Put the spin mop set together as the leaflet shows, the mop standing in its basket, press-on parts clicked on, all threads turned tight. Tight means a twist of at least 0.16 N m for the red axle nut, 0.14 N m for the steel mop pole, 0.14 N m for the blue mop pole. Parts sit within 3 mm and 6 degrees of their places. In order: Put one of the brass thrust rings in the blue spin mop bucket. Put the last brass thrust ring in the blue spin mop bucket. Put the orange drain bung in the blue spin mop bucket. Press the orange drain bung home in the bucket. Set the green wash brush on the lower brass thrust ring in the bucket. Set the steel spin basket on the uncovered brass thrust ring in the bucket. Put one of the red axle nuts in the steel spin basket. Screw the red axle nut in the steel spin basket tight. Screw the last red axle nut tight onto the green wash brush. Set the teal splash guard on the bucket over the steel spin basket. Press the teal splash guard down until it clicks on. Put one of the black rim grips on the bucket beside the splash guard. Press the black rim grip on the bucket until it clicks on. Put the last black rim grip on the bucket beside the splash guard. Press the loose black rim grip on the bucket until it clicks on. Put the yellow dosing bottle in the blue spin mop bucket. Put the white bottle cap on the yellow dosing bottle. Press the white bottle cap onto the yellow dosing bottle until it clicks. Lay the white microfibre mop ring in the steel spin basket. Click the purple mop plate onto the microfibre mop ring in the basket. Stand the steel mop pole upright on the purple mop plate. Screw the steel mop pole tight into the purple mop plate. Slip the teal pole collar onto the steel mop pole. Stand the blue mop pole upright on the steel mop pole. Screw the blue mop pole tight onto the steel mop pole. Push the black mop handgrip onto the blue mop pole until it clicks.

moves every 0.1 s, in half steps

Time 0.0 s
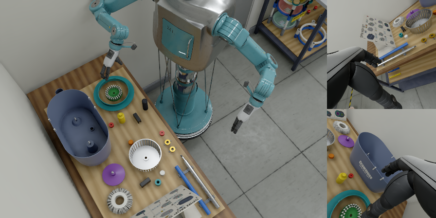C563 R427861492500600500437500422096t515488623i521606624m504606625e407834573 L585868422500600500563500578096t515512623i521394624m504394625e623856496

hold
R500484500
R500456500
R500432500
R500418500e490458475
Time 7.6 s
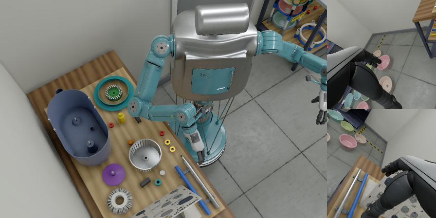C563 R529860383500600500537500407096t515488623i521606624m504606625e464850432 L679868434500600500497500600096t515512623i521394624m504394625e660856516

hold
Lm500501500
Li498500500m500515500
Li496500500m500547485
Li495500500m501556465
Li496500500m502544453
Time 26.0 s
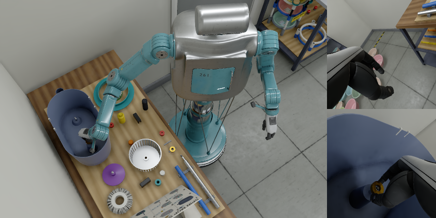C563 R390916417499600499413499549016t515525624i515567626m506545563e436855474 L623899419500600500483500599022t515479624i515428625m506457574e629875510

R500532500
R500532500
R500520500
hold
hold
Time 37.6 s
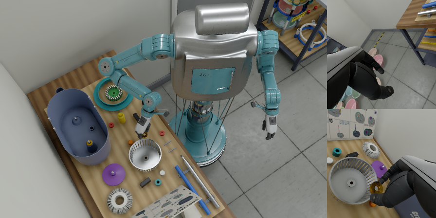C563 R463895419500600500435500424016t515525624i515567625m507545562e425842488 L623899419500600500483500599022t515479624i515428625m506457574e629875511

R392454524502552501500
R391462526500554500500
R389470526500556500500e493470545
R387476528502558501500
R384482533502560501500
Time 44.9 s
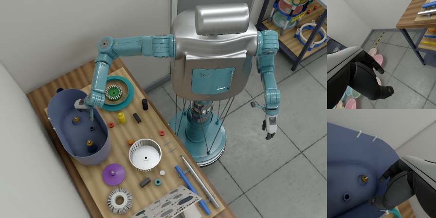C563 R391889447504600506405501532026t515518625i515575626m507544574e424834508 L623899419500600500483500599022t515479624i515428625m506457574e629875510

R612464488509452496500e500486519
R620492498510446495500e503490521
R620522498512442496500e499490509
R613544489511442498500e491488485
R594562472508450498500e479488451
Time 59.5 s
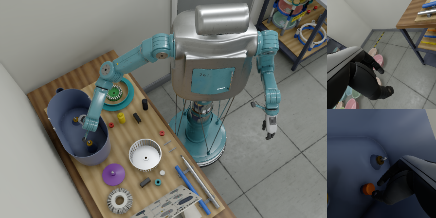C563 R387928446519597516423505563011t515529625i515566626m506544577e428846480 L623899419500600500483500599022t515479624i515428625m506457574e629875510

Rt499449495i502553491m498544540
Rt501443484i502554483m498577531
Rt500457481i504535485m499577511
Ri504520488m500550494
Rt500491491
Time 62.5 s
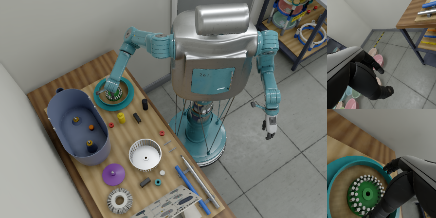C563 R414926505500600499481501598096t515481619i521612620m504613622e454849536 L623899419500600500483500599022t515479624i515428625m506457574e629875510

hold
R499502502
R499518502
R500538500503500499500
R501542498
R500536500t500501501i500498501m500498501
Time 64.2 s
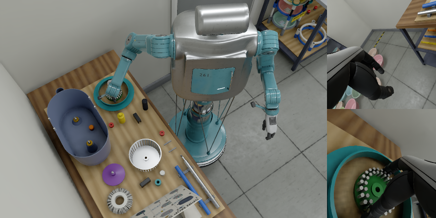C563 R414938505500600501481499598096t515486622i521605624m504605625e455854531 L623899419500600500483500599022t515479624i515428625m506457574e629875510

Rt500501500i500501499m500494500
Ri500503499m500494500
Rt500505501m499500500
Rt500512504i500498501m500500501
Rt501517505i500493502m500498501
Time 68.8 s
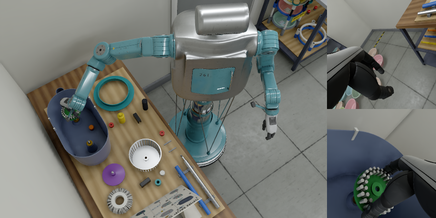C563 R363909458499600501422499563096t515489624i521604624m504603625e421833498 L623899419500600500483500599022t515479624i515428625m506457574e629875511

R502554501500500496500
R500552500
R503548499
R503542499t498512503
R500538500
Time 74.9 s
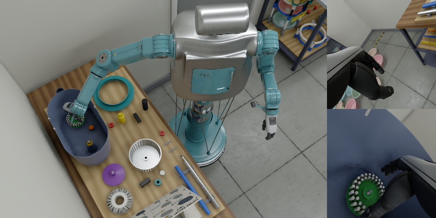C563 R363921459502600502422501563096t516488623i523606624m506607625e424839493 L623899419500600500483500599022t515479624i515428625m506457574e629875511

R515484491498500499500t500508501i500494501m500497500
R532468483497500498500t500513501i500488501m500492500e489472521
R546452477496502495500t500517501i500485501m500487500
R551444471494504494500t499514500i500487500m500487500
R559438466493504493500t499513500i500488500m500488500
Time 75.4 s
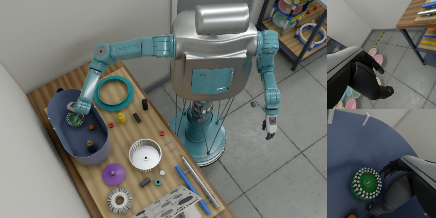C563 R374910453505600498424506564070t515506624i523589625m506593625e421833498 L623899419500600500483500599022t515479624i515428625m506457574e629875511

R563436464494504491500t500513500i500488500m500488500
R565434465494504491500t500513500i500488500m500488500
R565434465494504491500t500511500i500488500m500488500
R565436465495502492500t500509500i500490500m500488500
R567436465494502491500t500501500i500495500m500489500
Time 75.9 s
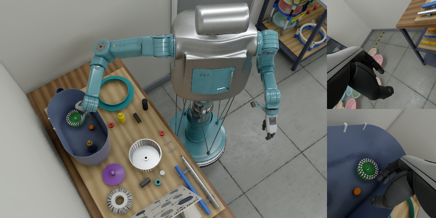C563 R392892443511599492426514566036t515522624i523572625m506575625e421831501 L623899419500600500483500599022t515479624i515428625m506457574e629875511

R573442468492496490500t500501500i500497500m500495500e497492498
R579452472491490487500t500499500i501500500e492478502
R585466478491484485500t500503500i500498500m500500499e497488505
R590480481489478484500t500501500i500499500m500498500e505506510
R593496481487478483500t500501500m500499500e507514507
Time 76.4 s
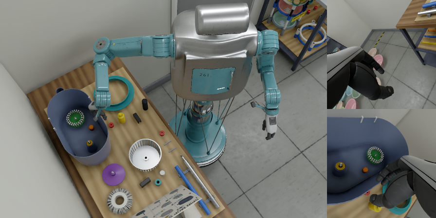C563 R415882436524596485420528553032t515523624i524569625m506571625e421830502 L623899419500600500483500599022t515479624i515428625m506457574e629875511

R590514477487482483500t501506499i500497500m500497500e504512498
R579538469490492486500t500501500i500499500m501500500
R569556463491500487500t500505499i500497499m500498499
R559566459493506489500t500498500i500501500m500500501
R552572459492510490500i500502500e505524458
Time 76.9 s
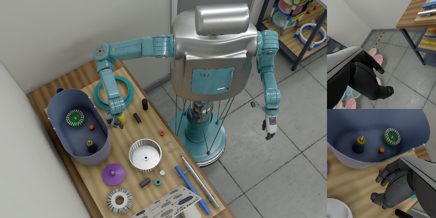C563 R434895427535591478423542548027t515526624i524567625m506569625e421832496 L623899419500600500483500599022t515479624i515428625m506457574e629875510

R550574458492512490500t500498501e518548464
R550574458492512490500e529562466
R548570462494510491500
R542562467495508492500
R535550475496506495500
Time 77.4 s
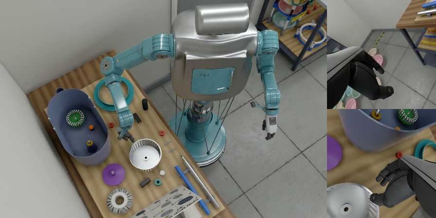C563 R447913417540587470431550553030t515524625i524569625m506569626e428846488 L623899419500600500483500599022t515479624i515428625m506457574e629875511

R527536479495506497500
R515520488
hold
hold
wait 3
R499500502
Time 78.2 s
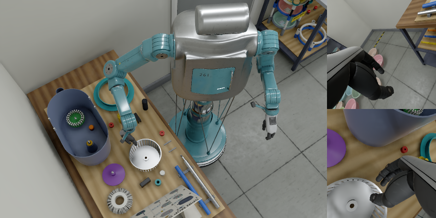C563 R450917415540586468433552553030t515524625i524569625m506569626e431851486 L623899419500600500483500599022t515479624i515428625m506457574e629875511

hold
hold
hold
R498518499
R501534498
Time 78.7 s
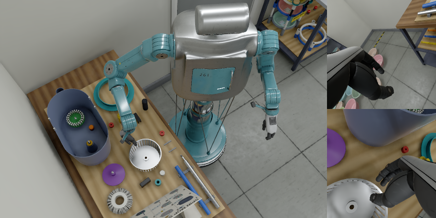C563 R449919415540586468433551553030t515524625i524569625m506569626e431851486 L623899419500600500483500599022t515479624i515428625m506457574e629875511

R501538498501500498500
R501532498t500502500i500498500m500498499
R500530500t500504499i500499500m500497499
R502528501t500509498i500497499m500495498
R500516500t500502500i500501500m500499500
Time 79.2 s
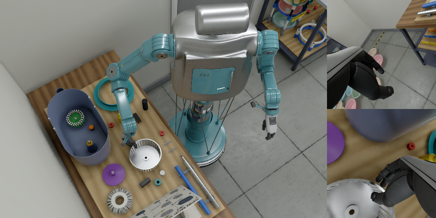C563 R450927414541586468433552553021t515530623i524567625m506566624e435855485 L623899419500600500483500599022t515479624i515428625m506457574e629875511

R500506500t500498501i500499501m500501501
Ri500500501m500502501
hold
Rt500503500i500497500m500497500
Rt500506500i500494500m500495500
Rm500495500
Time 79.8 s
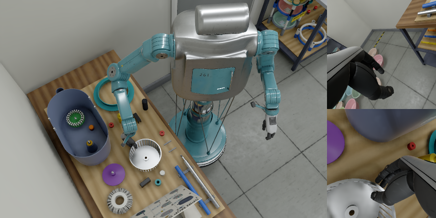C563 R450928414541586468433552553018t515530625i524564626m506564625e435856485 L623899419500600500483500599022t515479624i515428625m506457574e629875511

Rt500505500i500494500m500495500
Rt500505500i500494500m500495500
Rt500505500i500494500m500495500
Rt500505500i500493500m500495500
Rt500505500i500493500m500495500
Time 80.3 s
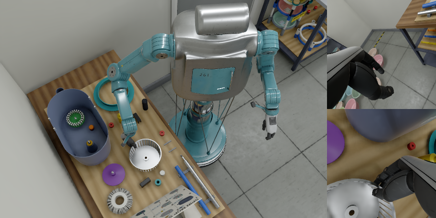C563 R450928414541586468433552553004t516537625i524556626m506557626e435856485 L623899419500600500483500599022t515479624i515428625m506457574e629875511

Rt500505500i500498500m500495500
Rt500501500i500499499m500494500
Rt500508497i499494497m500498498
Rt501514495i498490497m500497497
Rt501516494i498491497m499496496
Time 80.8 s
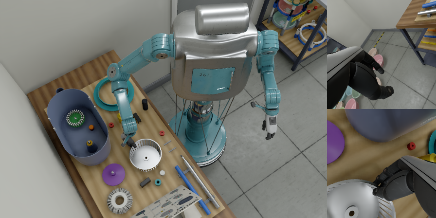C563 R450928414541586468433552553000t515539625i524554626m506553625e435856485 L623899419500600500483500599022t515479624i515428625m506457574e629875511

hold
hold
R500474500m500495498
R498448499t502513495
R494434498
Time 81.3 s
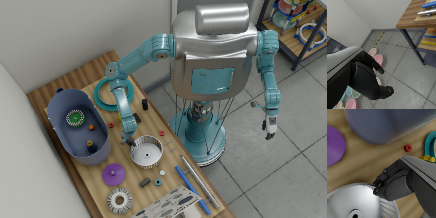C563 R449921414540586468433551553000t515539624i524553626m506554625e433854485 L623899419500600500483500599022t515479624i515428625m506457574e629875511

R487428501500502500500e470464502
R473416502t503516494i498491497m499494497e464452505
R460406503e461444509
R450398504499502497500
R443394504
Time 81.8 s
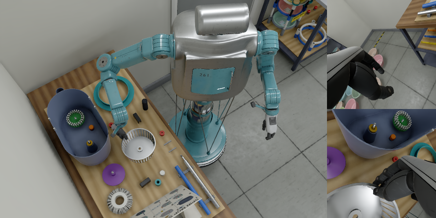C563 R440896415540586467434552555000t515539624i525552626m506554624e424841487 L623899419500600500483500599022t515479624i515428625m506457574e629875511

R438394504
R433398505
R416414509500494500500e483452513
R403432512500486500500e486460515
R392452514500484500500
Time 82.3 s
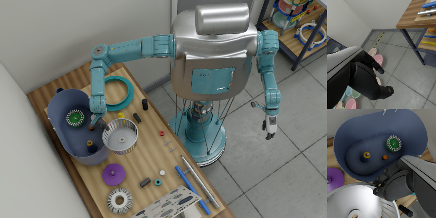C563 R418874418542586470431552550000t515539624i525552626m506554624e419828491 L623899419500600500483500599022t515479624i515428625m506457574e629875511

R384470519500484500500
R381490524500490500500
R380506528500494500500
R382518529
R387530528e492478486
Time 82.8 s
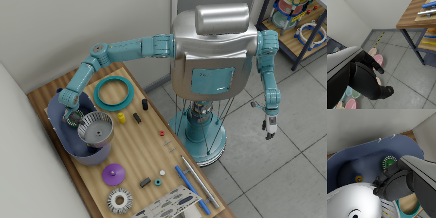C563 R387874424545585473428552545000t515539624i525552626m506554624e418826491 L623899419500600500483500599022t515479624i515428625m506457574e629875511

R410546523
R433556519
R456564513e501508479
R471568508t504516494i497491496
R485568502
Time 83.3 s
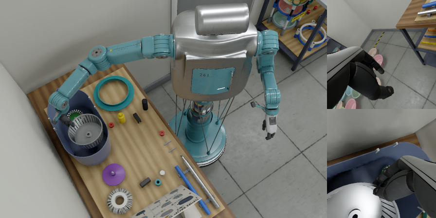C563 R373890428545585473428552545000t515539624i525552626m506554624e417825486 L623899419500600500483500599022t515479624i515428625m506457574e629875510

R493560500
R497536501
R500514500
hold
hold
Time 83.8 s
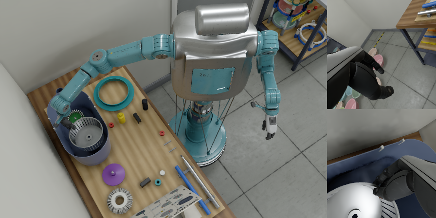C563 R373896428544586473427551545000t515539624i525552626m506554624e418828483 L623899419500600500483500599022t515479624i515428625m506457574e629875510

R494512491502500504500
R486524481506500509500
R490532482
R496534491
R500536500
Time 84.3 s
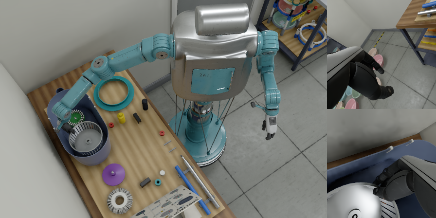C563 R371904425541588476425547547000t515539624i525552626m506554624e420831476 L623899419500600500483500599022t515479624i515428625m506457574e629875510

R499532502
R502520501i496490496m500495498
hold
R500500500
hold
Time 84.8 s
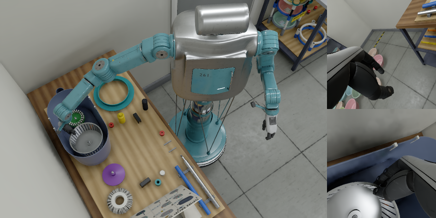C563 R371907425540588476425547547000t515539624i523553626m506553624e422834474 L623899419500600500483500599022t515479624i515428625m506457574e629875510

hold
Rt503512496i499492497m500497499
Rt501504499i500497499m500499500
Rt500499500i500501500m500501500
Rt500499500i499502500m500501500
Rt500498500i499502500m500502500
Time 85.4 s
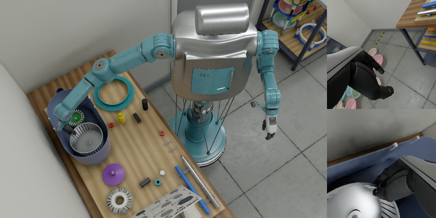C563 R371907425541588476425547547002t515537625i524554626m506554625e422834474 L623899419500600500483500599022t515479624i515428625m506457574e629875510

Rt500498500i500503500m500503500
Rt500495500i500507500m500506500
Rt500490500i500512500m500511501
Rt500492500
hold
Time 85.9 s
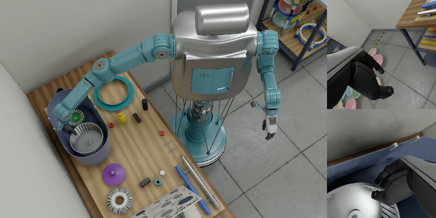C563 R371907425541588476425547547020t515529625i523564626m506564625e422834474 L623899419500600500483500599022t515479624i515428625m506457574e629875510

hold
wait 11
Rt500498500i500502500m500500499
Rt500490502i499511502m500492494
Rt500477502i496525502m499479476
Rt500467499i496533498m500478460
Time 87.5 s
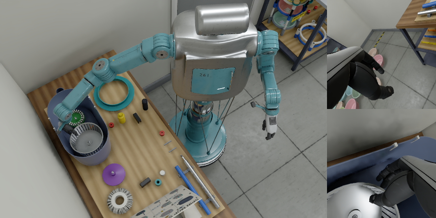C563 R371907425541588476425547547034t515518626i522578628m506557618e422834474 L623899419500600500483500599022t515479624i515428625m506457574e629875510

Rt501470497i495527496m500486459
Ri495516496m500497473
Rm501499490
Rt500497499m501500495
hold
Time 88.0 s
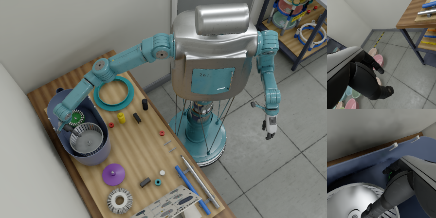C563 R371907425541588476425547547070t515489623i516604624m506543576e422834474 L623899419500600500483500599022t515479624i515428625m506457574e629875510

hold
hold
hold
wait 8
R508478510502506504500t500509501i500495501
R518456521506512506500t500515501i500489501
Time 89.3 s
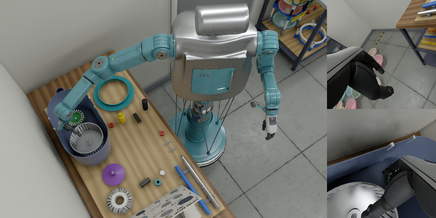C563 R372904427538589476426545550064t515493624i516600626m506543574e421833477 L623899419500600500483500599022t515479624i515428625m506457574e629875510

R527444529507516507500t500515501i500488501e482460566
R531442529507516507500t500513500e489468562
R541440533509516508500t499513500i499492499e497484564
R553438543511518509500t499514500i499490499
R563440554510518511500t500506500i500490500
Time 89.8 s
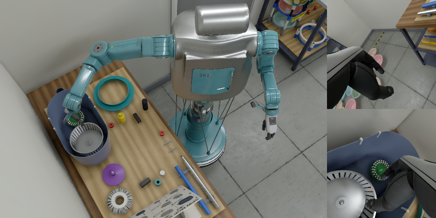C563 R382888436526594477431535564034t515514624i515584625m506543574e418827495 L623899419500600500483500599022t515479624i515428625m506457574e629875510

R571450559510514511500t500503500i500490500
R579466562511510509500t500502500i500495500
R585480561509506508500t500502500i500495500e525518561
R588496558508502505500t500503500i500498500
R590510557508498505500i500496500
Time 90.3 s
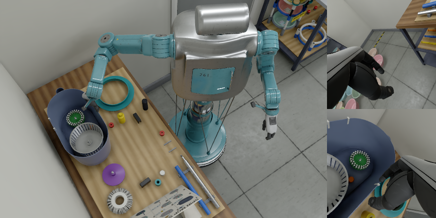C563 R403882452516597483433523570027t515517624i515576625m506543574e425832512 L623899419500600500483500599022t515479624i515428625m506457574e629875510

R586528552510494506500t500501500i500499500
R579552543512490507500t500501500
R561574527511486509500i500501500
R536590506510482511500
R514598490508480510500
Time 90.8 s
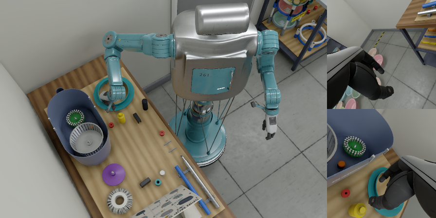C563 R419899460507600493423510563026t515518624i515575625m507543574e430836519 L623899419500600500483500599022t515479624i515428625m506457574e629875510

R495600478507480507500
R487596473506482506500
R482590472505482508500
R484578476505484508500
R488560481504488505500e504524467
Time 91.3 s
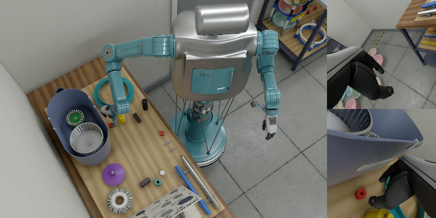C563 R415923453501600500414501550026t515518624i515575625m507543574e429843507 L623899419500600500483500599022t515479624i515428625m506457574e629875510

R493540489501492503500
R496518495
R500504500500498500500
hold
hold
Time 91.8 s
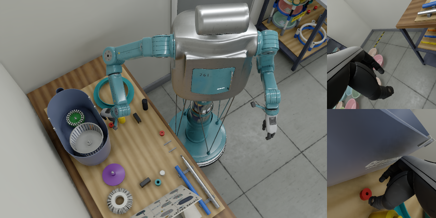C563 R414927452500600500412500547026t515518624i515575625m507543574e429845504 L623899419500600500483500599022t515479624i515428625m506457574e629875511

R503522499
R503542499500502500500
R503544499
R501538498t500502500i500498500
R500534500t500504500i500496500
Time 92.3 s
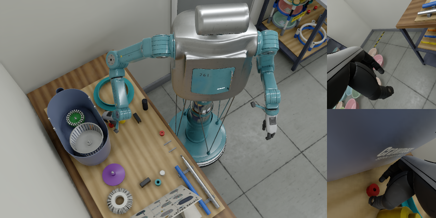C563 R415936452500600500412500548025t515519624i515574625m507543574e433851502 L623899419500600500483500599022t515479624i515428625m506457574e629875510

R500530500t500502500i500498500
R500520500
Ri500501500
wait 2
Rt500505500i500495500
hold
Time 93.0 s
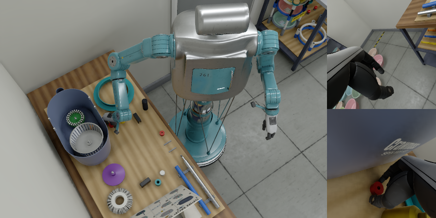C563 R415939452500600500412500548020t515522624i515572626m507543574e435853501 L623899419500600500483500599022t515479624i515428625m506457574e629875511

hold
Rt500505500i500494500
Rt500504500i500494500
Rt500504500i500493500
Rt500499500i501494499
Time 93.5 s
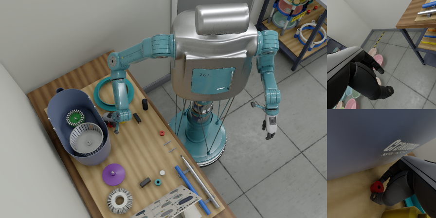C563 R414939452500600500412499548014t515527625i514570626m507543574e435853501 L623899419500600500483500599022t515479624i515428625m506457574e629875510

Rt500504499i501492498
Rt501509498i502488497m500500497
Rt501513496i502486496
Rm500500497
Rt501512497m500500497
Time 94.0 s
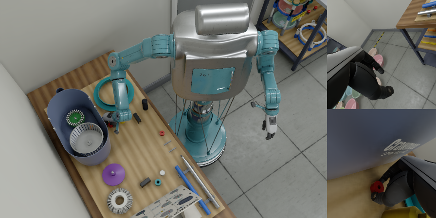C563 R414939452500600500412500548012t515528624i515568625m507543571e435853501 L623899419500600500483500599022t515479624i515428625m506457574e629875511

Rm500500497
Rm500500497
hold
R503488499m500500497
R506464499e481476507
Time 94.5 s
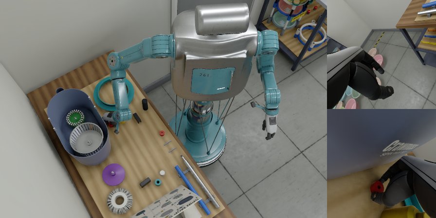C563 R415937452500600500412500548012t515528624i515567625m507543567e434853502 L623899419500600500483500599022t515479624i515428625m506457574e629875511

R509442496500498500500
R523428491500494500500m500500497
R538418484500492500500
R550408477500490500500e481472497
R550400473500486500500m500501499e477468488
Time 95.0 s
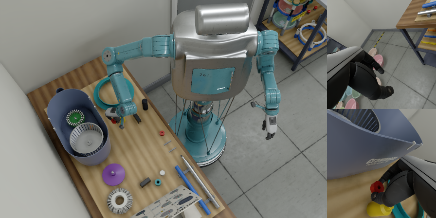C563 R424916448500600499409500542012t515528624i515567625m507543563e429845503 L623899419500600500483500599022t515479624i515428625m506457574e629875510

R542394467500480500500e474464481
R523392460501470498500
R498394454503462499500
R474400448502454501500
R454408442500448500500
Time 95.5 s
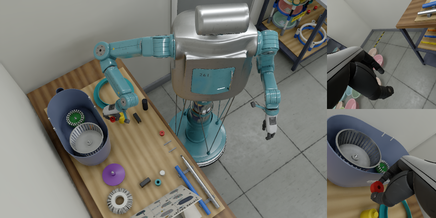C563 R424888436500600500400500510013t515528624i515567625m507544563e421832499 L623899419500600500483500599022t515479624i515428625m506457574e629875510

R442416442500444500500
R435420442500444500500
R434426447500444500500
R438438451499442502500e508510517
R444458457499442502500e508514517
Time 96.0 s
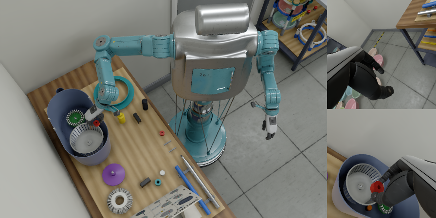C563 R408869422500600500409500458013t515528624i515567625m507544563e421828504 L623899419500600500483500599022t515479624i515428625m506457574e629875511

R450476466499442502500
R457494475499442502500
R462508481499440502500e509512513
R466524486499440502500e511522509
R471538493500442500500
